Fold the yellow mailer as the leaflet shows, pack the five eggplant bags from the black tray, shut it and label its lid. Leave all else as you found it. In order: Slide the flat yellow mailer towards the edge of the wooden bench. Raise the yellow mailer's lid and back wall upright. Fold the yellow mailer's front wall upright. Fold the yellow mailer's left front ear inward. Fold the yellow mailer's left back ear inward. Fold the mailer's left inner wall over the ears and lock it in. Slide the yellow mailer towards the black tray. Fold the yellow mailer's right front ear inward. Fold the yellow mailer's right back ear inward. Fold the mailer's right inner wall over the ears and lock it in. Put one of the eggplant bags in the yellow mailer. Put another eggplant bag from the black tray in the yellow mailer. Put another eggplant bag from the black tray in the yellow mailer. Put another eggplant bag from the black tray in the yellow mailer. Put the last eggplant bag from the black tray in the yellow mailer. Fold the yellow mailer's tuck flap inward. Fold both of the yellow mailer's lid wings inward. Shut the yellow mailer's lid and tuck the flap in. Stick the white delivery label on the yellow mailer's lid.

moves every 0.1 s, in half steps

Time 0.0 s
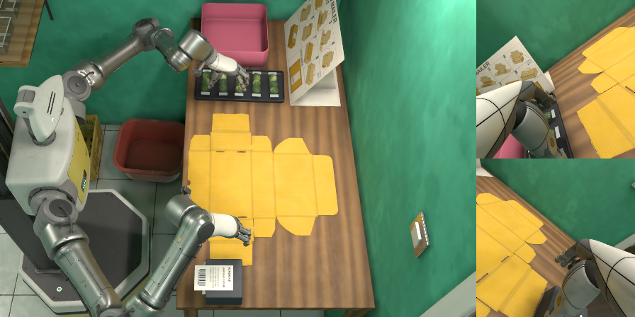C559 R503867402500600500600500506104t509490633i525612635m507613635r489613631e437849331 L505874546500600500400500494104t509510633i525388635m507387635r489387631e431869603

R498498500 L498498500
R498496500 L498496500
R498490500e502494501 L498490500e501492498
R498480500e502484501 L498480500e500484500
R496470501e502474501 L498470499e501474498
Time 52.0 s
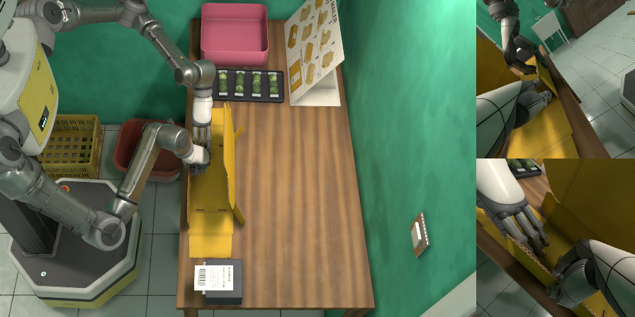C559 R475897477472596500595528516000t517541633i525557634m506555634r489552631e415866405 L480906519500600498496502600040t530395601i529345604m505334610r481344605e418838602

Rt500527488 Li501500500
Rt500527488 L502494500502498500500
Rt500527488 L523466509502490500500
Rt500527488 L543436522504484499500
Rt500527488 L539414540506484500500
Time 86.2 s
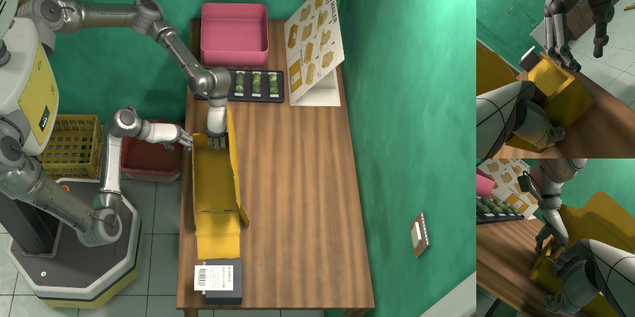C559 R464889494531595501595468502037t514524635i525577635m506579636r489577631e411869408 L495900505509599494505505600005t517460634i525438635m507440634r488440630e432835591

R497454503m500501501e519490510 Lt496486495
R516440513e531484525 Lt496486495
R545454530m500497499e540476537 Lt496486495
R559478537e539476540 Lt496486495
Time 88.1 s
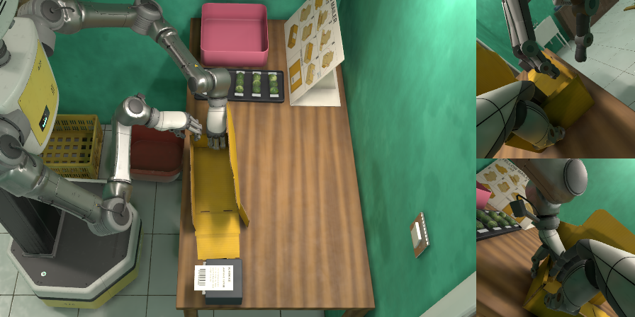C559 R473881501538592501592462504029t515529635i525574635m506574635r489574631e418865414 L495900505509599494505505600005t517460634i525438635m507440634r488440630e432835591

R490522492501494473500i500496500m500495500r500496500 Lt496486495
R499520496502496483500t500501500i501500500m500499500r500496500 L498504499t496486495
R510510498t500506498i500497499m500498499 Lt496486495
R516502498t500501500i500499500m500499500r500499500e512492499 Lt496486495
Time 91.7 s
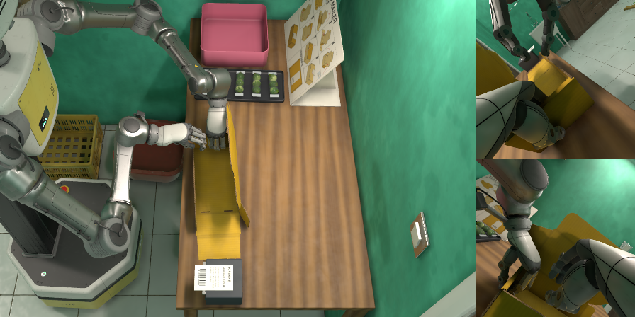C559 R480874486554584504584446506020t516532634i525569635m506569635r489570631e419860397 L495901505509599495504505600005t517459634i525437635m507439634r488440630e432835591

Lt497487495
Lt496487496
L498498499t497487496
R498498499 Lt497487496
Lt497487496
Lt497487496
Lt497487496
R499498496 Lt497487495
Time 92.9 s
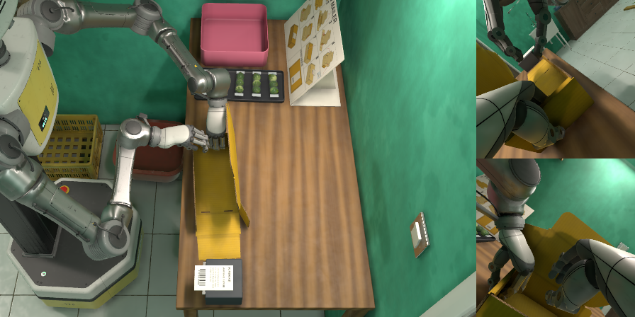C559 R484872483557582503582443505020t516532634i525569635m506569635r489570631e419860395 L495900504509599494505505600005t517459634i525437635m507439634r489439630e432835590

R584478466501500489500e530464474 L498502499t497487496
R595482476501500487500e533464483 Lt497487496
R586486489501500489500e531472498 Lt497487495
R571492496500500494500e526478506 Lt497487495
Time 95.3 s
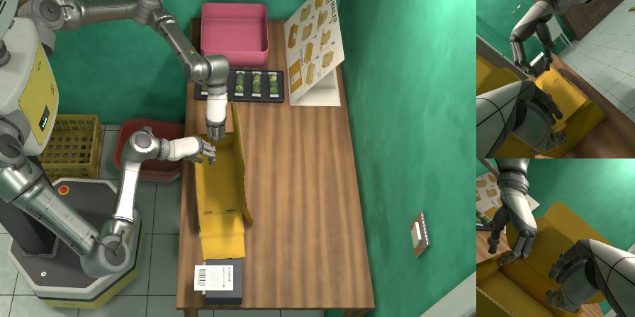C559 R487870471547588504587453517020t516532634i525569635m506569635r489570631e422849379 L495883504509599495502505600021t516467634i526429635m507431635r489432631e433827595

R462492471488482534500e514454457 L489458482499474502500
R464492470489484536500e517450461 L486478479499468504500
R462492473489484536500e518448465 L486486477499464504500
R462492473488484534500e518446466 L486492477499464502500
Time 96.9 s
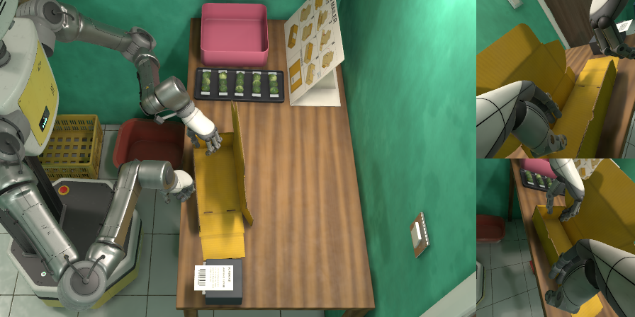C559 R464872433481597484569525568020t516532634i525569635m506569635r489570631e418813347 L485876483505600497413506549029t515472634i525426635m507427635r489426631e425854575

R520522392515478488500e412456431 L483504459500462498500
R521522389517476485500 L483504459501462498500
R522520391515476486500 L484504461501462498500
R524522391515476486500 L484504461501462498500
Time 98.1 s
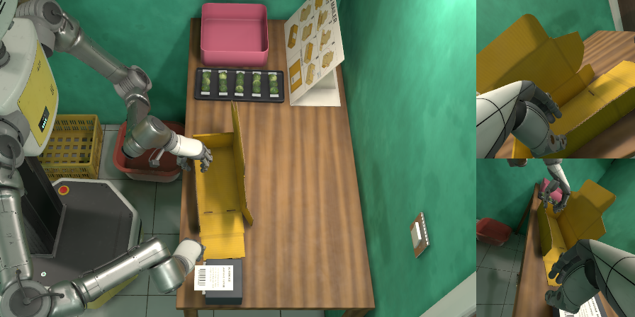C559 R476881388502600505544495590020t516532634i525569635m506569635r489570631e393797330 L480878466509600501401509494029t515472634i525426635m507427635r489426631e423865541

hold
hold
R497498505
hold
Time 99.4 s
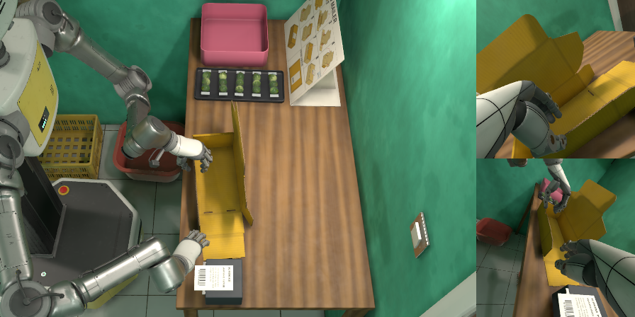C559 R476881388502600505544495590038t528594611i529645615m505651624r484634624e393797330 L480878465509600501401509495029t515472634i525426635m507427635r489426631e423865541

Rt504516485i500514487m499523482
Rt502506494i500507493m500507493r498512488
Rm500504495r500504495
Rr500502497 L499512502
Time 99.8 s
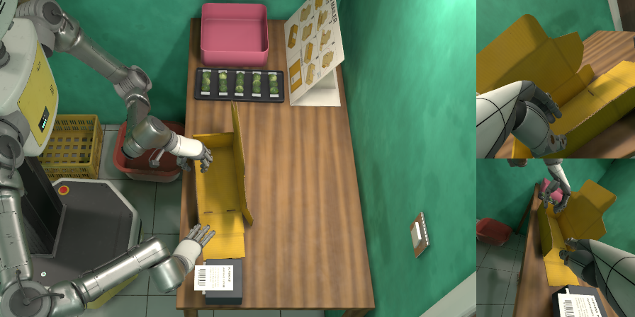C559 R476881388502600505544495590040t530604602i529655605m505664612r481655607e393797330 L480878465509600501401509495029t515472634i525426635m507427635r489426631e423865541

L499546504
L499572504
L499578504
L499560502e485510512
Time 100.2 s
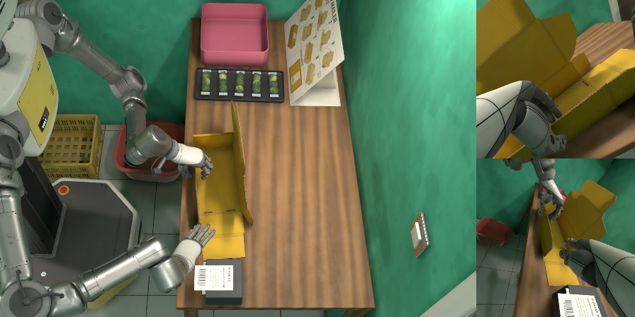C559 R476881388502600505544495590040t530605601i529655605m505666610r481656605e393797330 L480892466508600501401508495029t515472634i525426635m507427635r489426631e419868543

L499530502
L499508502
hold
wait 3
L499496504
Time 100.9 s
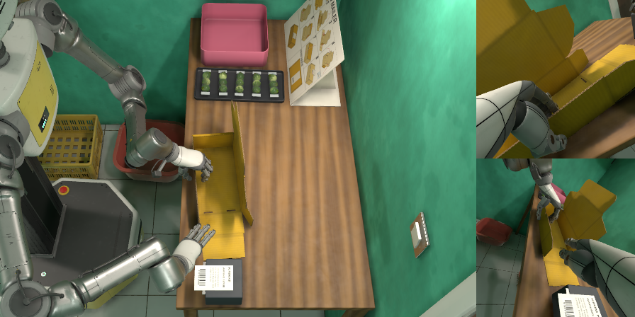C559 R476881388502600505544495590040t530605601i529655605m505666610r481656605e393797330 L480894466509600501401509495029t515472634i525426635m507427635r489426631e418869544

hold
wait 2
Lt500497500i500503500m500503500r500503500
Lt501495500i500505500m500505500r500505500
Lm500505500
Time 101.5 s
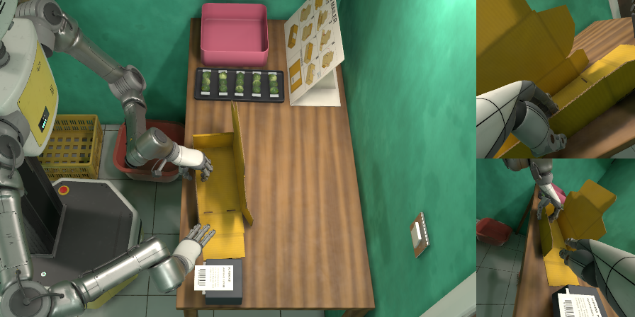C559 R476881388502600505544495590040t530605601i529655605m505666610r481656605e393797330 L480894466509600501401509495027t515471634i525428635m507428635r489428631e418868544

Lt501496500i500505500m500505500r500505500
Lt500497500i500505500m500505500r500505500
Lt500497500i500505500m500505500r500505500
Lt500497500i500505500m500506500r500505500
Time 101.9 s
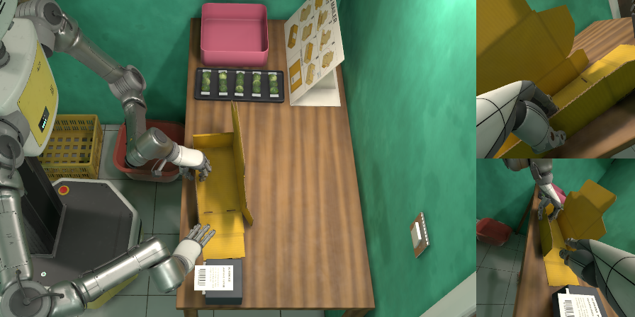C559 R476881388502600505544495590040t530605601i529655605m505666610r481656605e393797330 L480894466509600501401509495014t516465634i525435635m507435636r489435631e418868544

Lt501497500i500505500m500506500r500505500
Lt501497500i500505500m500506500r500505500
Lt501497501i500505500m500506500r500505500
Lt501497501i500505500r500505500
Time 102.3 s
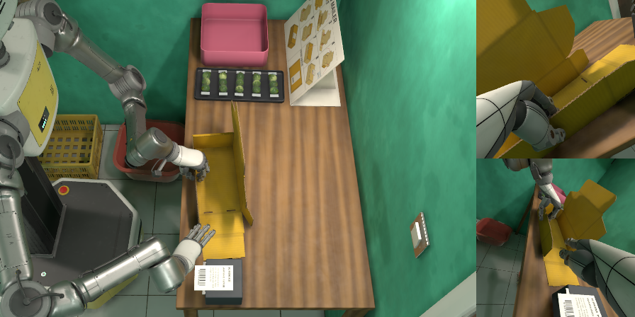C559 R476881388502600505544495590040t530605601i529655605m505666610r481656605e393797330 L480894466509600501401509495004t516462634i525441636m507443636r489441631e418868544

Lt500498500i500505500
R486506518 L496500516500502500500t501493497i499504498m500502498r500506500
R459520550498502500500 L491500546500506500500t502482492i498509495m499505496
R436532580 L487498571500508500500t503472487i497513492m499508495
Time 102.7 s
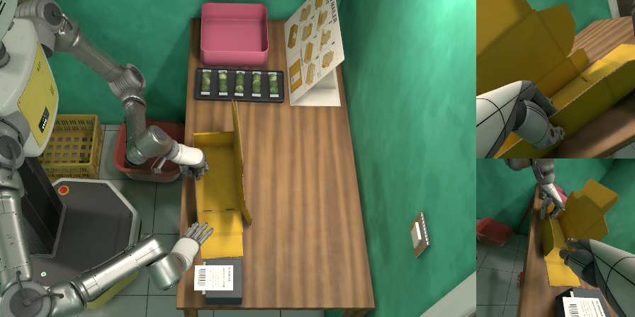C559 R473884392502600504544495590040t530605601i529655605m505666610r481656605e392798329 L479894469509600501400509497000t517460634i524445635m507445635r489446632e417869548

R427536593498502500500 L483498581500510500500t503472487i497513493r500506497e482498583
R427538593498502500500 L483498581500510500500t503473488i497514493m500508496r500507496e482492585
R428538591498502500500 L485498578500510500500t502474488e480490584
R430536590500502500500 L489498563t502474488i498515493r500505498e482490567
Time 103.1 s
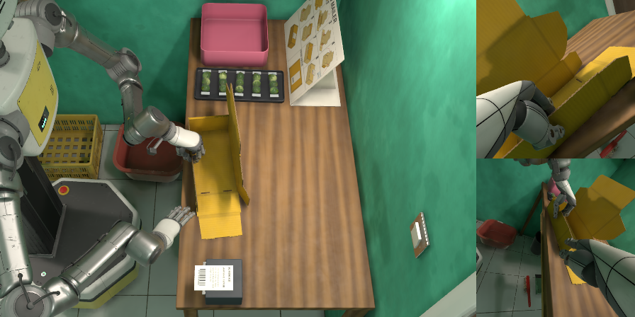C559 R457891410501600502545498589040t530605601i529655605m505666610r481656605e389807330 L476894486509600500400509504000t517458633i523444634m507446634r489448631e412868565

R430536590500502500500 L492500535500504500500t502474489r500503498e490494534
R444530572498502500500 L497502511t502474489e496498509
R469516539 L499512502500500500500t502474489i500516493r500503498e498502499
L500516500t502474489e498502499
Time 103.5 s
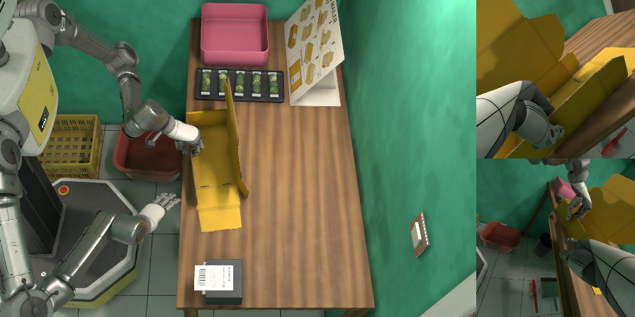C559 R446897424500600501547499588040t530605601i529655605m505666610r481656605e385822333 L475895490509600500401509505000t517458633i523444634m507446634r489449630e410867570

Lt501474488r500502499
Lt501474488i494514494m498506497
Lt502473488
Lt502473488i494515493
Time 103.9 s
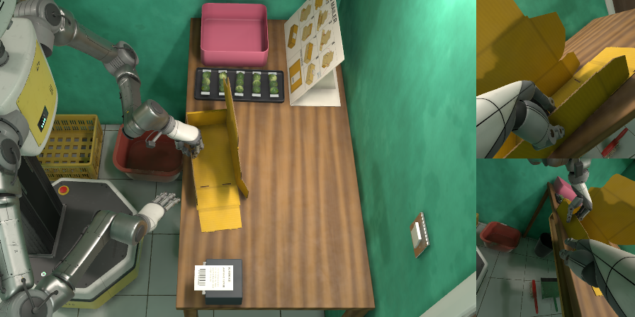C559 R446897424500600502547498588040t530605601i529655605m505666610r481656605e385822333 L475895490509600500401509505000t517458633i526444635m506446634r489449630e410867570

Lt501474488i497516492
Lt501474488
Lt501474489
R502500501 L498512500t501474489m500505498
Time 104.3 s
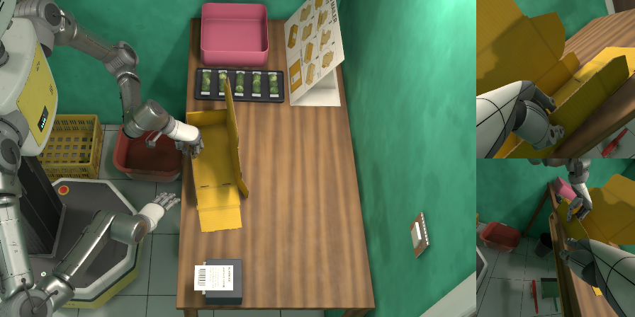C559 R446897424500600502547498588040t530605601i529655605m505666610r481656605e386822333 L475895490509600500401509505000t517459633i528444635m505447634r489449630e410867570

Lt501474489
Lt501474489
Lt501474489
Lt501474488
R498498500 L498504500t501474488i494516492
L498496500500506500500t501474489
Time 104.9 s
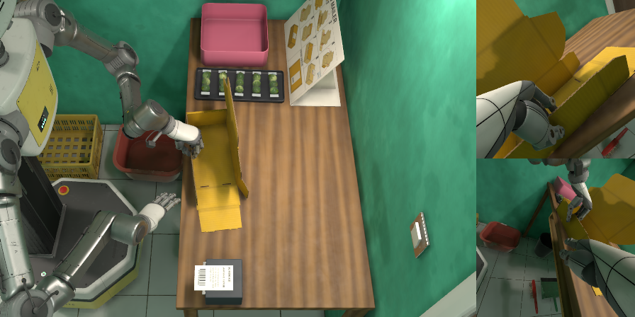C559 R446898424500600502547498588040t530605601i529655605m505666610r481656605e386822334 L475895490509600500401509505000t517459633i530444635m506447634r489449630e410867570

L499496502500516500500t501474488
L498496507500524500500t501473488i491515492
L498504507500520500500t501473488i491514493r500506497
L497512505498512500500t501473489i491515493
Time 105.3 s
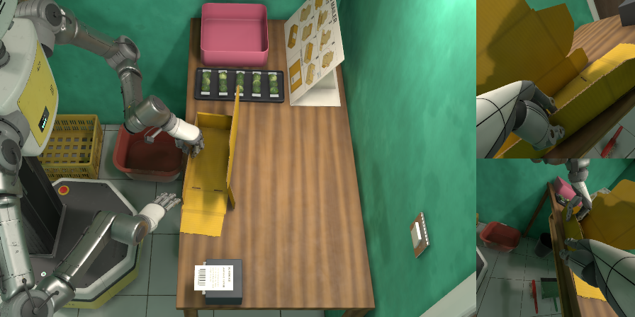C559 R446897424500600502547498588040t530605601i529655605m505666610r481656605e385822333 L475895491509600499402509518000t517459633i523445634m505446635r489447631e410865575

L499514502t501474489m500507497
Lt501474489i499514494
L498512500500500500500t501474488i494515492
Lt501473488m500506497
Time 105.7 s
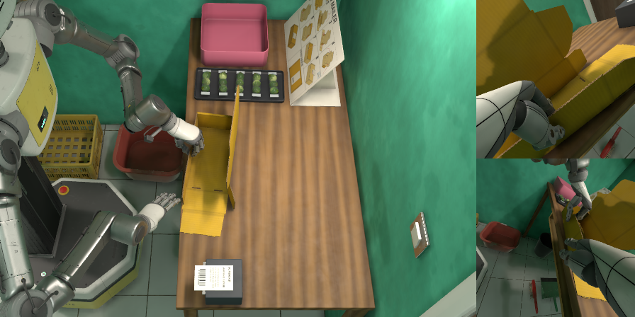C559 R446897424500600502547498588040t530605601i529655605m505666610r481656605e386822333 L475895491509600499402509519000t517459633i522445634m506446635r488447631e410865576

Lt501474489i500514493
R498500507500502500500 L499512502t500474489
R479512532500512500500 Lt500474489
R461528559500520500500 Lt500474489
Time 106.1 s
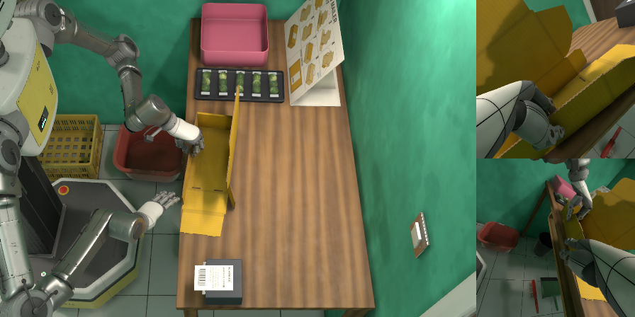C559 R444899428500600502551499586040t530605601i529655605m505666610r481656605e384825335 L475895491509600499402509519000t517459633i525445634m506446635r488447631e410865576

R475540558500518498500 Lt500474489
R507540537 Lt500474489
R538528511 Lt499474489
R556510494500496500500 Lt499474489
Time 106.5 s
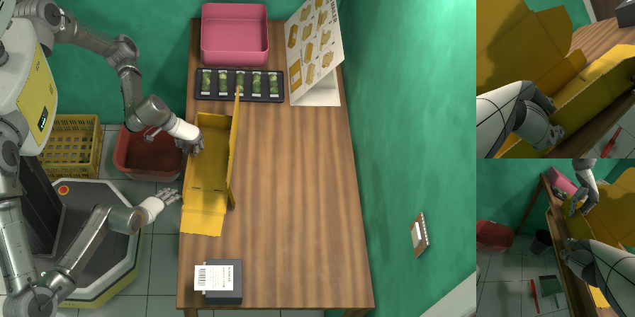C559 R446906434501600501556498583040t530605601i529655605m505666610r481656605e383839341 L475895491509600499402509519000t517459633i525445634m506446635r488447631e410865576

R564498486500492500500 Lt499474489
R566494485500490500500r499499502 Lt499474489
R567492489500490500500 Lt499474489
R566492493500490500500r497500500 Lt499474489
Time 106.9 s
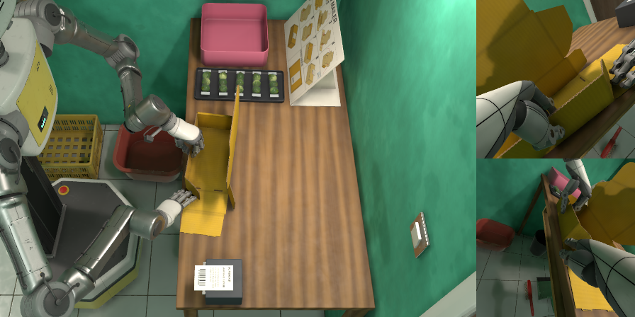C559 R458906431501600501550499587039t530605601i529655605m507665611r481656606e395833342 L475895491509600499402509519000t517459633i525445634m506446635r488447631e410865576

R561494511502488500500r499501499 Lt499474489
R553498530500484500500m498501498 Lt499474489
R553500538500480500500m498502498 Lt499474489
R555502538500480500500 Lt498474489
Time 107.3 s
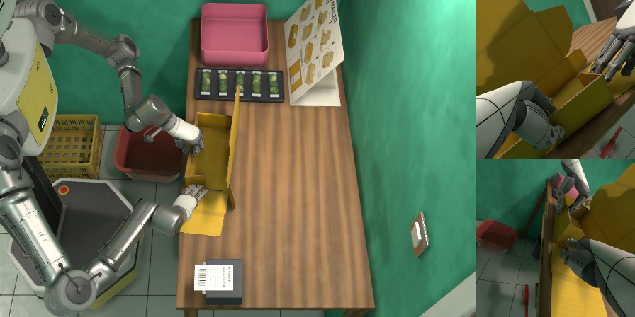C559 R472905437500600502538498592039t530605601i528654606m504666609r480657605e408829347 L475895491509600499402509519000t517459633i525445634m506446635r488447631e410865576

R549504539500476500500i500497503 Lt498475489
R535502541500472500500i501501498m500499501 Lt498474489
R511500543500472500500i501502497m501499501 Lt498475489
R490500542500474500500i502504494 Lt498475489i496514493
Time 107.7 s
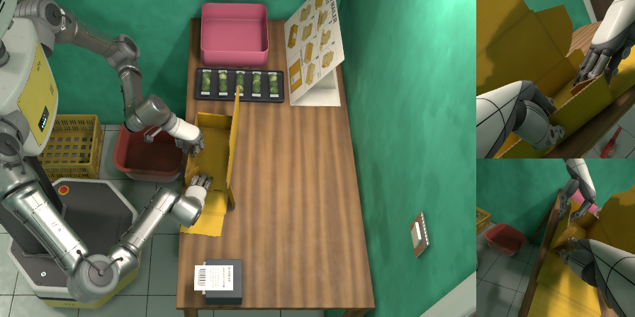C559 R477906445500600502520498598039t530605601i528654606m504666610r480657605e421826355 L475895491509600499402509519000t517459633i525445634m506446635r488447631e410865576

R484500527500484498500 Lt498475489
R491498513 Lt498475489
R497500503500498500500i501500499 Lt497475489
Lt497475490i501514494
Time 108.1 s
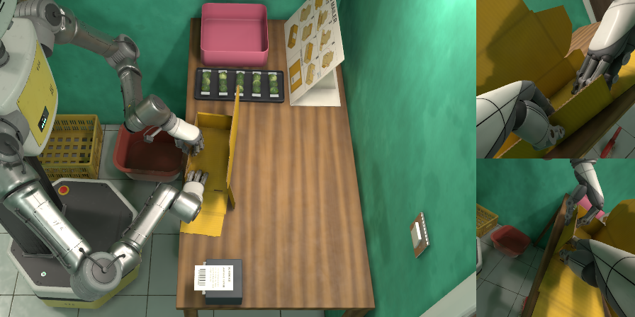C559 R475906447500600502515498599039t530605601i529655603m505666610r480657605e423826357 L475895491509600499402509520000t517459633i520445634m506446635r488447631e410865576

R500498500i501501499 Lt497475490
Ri501500500 Lt497475489m500507496
Lt496475489i497514493
Ri501499502 Lt496475489
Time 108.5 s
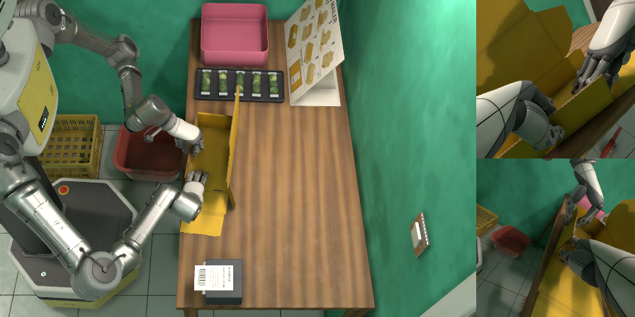C559 R476906447500600502515498599039t530605601i529655603m505666610r480657605e423826357 L475895491509600499402509519000t517459633i524445634m506446634r488447631e410865576

Lt496475489m500506497
Lt496475489r501505497
Ri502500501 Lt496475489
Ri502501500 Lt496475489
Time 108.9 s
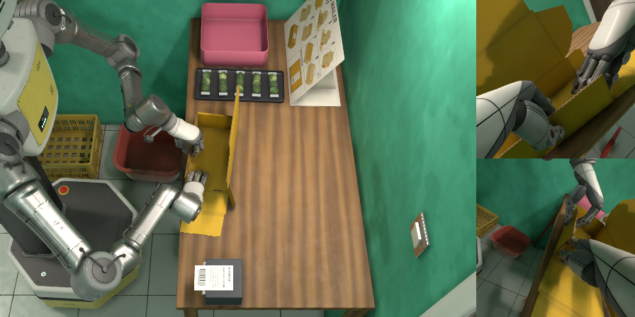C559 R476906447500600502515498599040t530605601i529655604m505666610r480657605e423826357 L475895491509600499402509520000t517459633i522445634m507446634r489447630e410865576

Lt496475489r500504498
Ri501500500 Lt495475489
R500496500500502500500i501498502 Lt495475490
R517470487498508500500i500497503 Lt495475490
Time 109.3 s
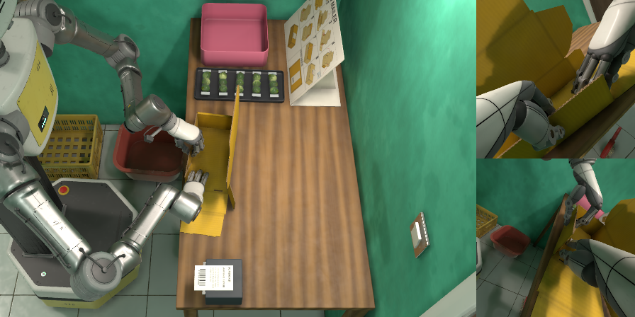C559 R476906447500600502516498599039t530605601i529653607m505666610r480657605e423826357 L475895491509600498402509520000t517459633i522445634m507446634r489447630e410865576

R538438470496516501500i500497503 Lt495476490
R534412456494518501500i501504495 Lt495475490
R517408444490514502500i500505493 Lt495475489i499513494
R507432430490510502500 Lt494475489
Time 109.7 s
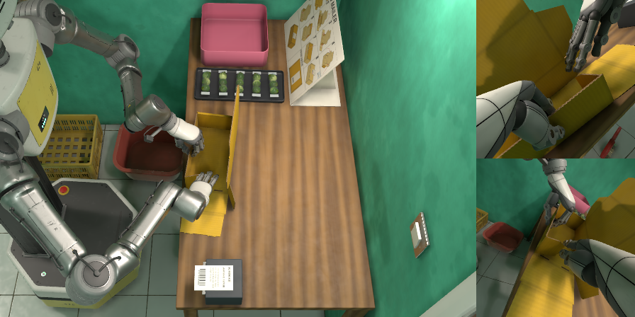C559 R482889437499600497527503596038t530605601i529652608m505666610r480657605e423816351 L475895491509600498402509520000t517459633i522445634m507446634r489447630e410865576

R510464419490510502500 Lt494475489
R514504410491510504500 Lt494476490
R521530404491508504500 Lt494476490
R533544409493506504500 Lt494476490
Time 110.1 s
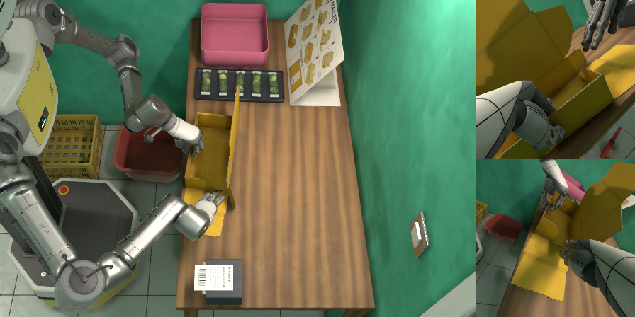C559 R486891418496600491533509594038t530605601i529652608m505666610r480657605e418810346 L475895491509600498402509520000t517459633i522445634m507446634r489447630e410865576

R549544424494504501500 Lt494476490
R574538450 Lt493476490
R595534476498498499500 Lt493476490
R598532502500496498500e568528573 Lt493476490
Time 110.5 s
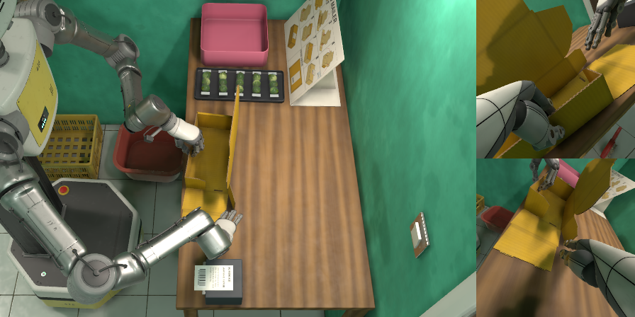C559 R502899409496599490533511594038t530605601i529652608m505666610r480657605e424814352 L475895491509600499402509519000t517459633i522445634m507446634r489447630e410865576

R586528521501496498500 Lt493476490
R548522543501498498500 Lt493476490
R507514560501500498500 Lt493476490
R469508549 Lt492476490
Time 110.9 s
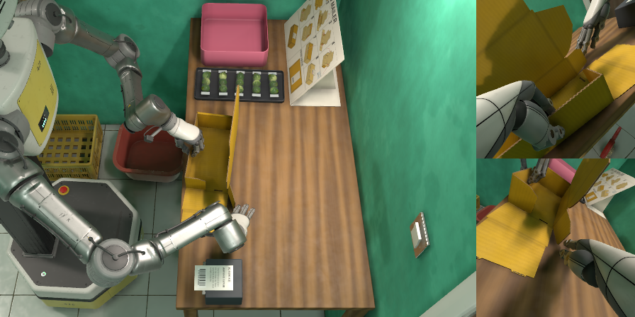C559 R509903418496600492532509594038t530605601i529652608m505666610r480657605e432818363 L475895491509600498402509520000t517459633i522445634m507446634r489447630e410864576

R447504528 Lt492476490
R435500512 Lt492476490
R433500513i501503495e468492463 Lt492476490
R440500525504500499500i501504495e475496473 Lt492476490
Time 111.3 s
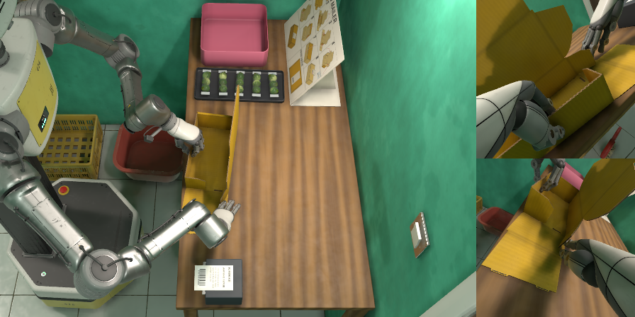C559 R497904421497600492532509594038t530605601i528652608m505666610r480657605e426818356 L475895491509600498402509519000t517459633i522445634m507446634r489447630e410865576

R446500539506498499500i501504494 Lt492476490
R449500544508498498500i502504494 Lt491476490
R450500546508500498500i502504494 Lt491476490
R457498548506500499500i503503493 Lt491476490
